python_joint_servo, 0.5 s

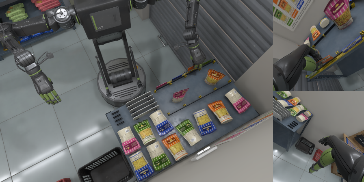R joints 73 93 -58 121 88 -68 19, 401 -379 245, -1 1 -100, 98 19 -1, 96, tips 15 -12 123, 21 106 124, 4 106 125, -13 107 122, -28 104 102. L joints 72 92 -92 116 42 -46 52, 421 465 75, 5 16 -99, -99 -12 -7, 0, tips 15 -39 124, 24 -52 125, 6 -54 125, -10 -41 61, -21 -40 56. Torso joints 464. Base. Camera 919 -42 1170, -38 8 -92, 30 95 -4
right.servo_j([1.281, 1.621, -1.012, 2.109, 1.529, -1.185, 0.334])
right.gripper.move(0.096)
right.move_thumb(0.015, -0.012, 0.123)
right.move_index(0.021, 0.106, 0.124)
right.move_middle(0.004, 0.106, 0.125)
right.move_ring(-0.013, 0.107, 0.122)
right.move_little(-0.028, 0.104, 0.102)
left.servo_j([1.250, 1.608, -1.607, 2.026, 0.733, -0.796, 0.899])
left.gripper.move(0.000)
left.move_thumb(0.015, -0.039, 0.124)
left.move_index(0.024, -0.052, 0.125)
left.move_middle(0.006, -0.054, 0.125)
left.move_ring(-0.010, -0.041, 0.061)
left.move_little(-0.021, -0.040, 0.056)
torso.move(0.464)
base.move(0.000, 0.000, 0.000)

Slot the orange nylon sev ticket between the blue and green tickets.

left.servo_j([1.250, 1.556, -1.597, 2.007, 0.750, -0.910, 0.967])
left.move_thumb(0.015, -0.043, 0.123)
left.move_index(0.023, -0.050, 0.124)
left.move_middle(0.006, -0.052, 0.124)
left.move_ring(-0.010, -0.040, 0.061)
